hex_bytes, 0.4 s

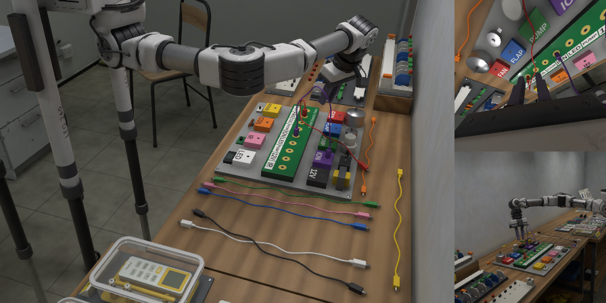R 281 541 1092, -20 94 27, -81 0 -59, 22. Base. Camera 677, 0 55 83, 100 0 0

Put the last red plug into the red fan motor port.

AE58E47077D0C9658EBA6800800800
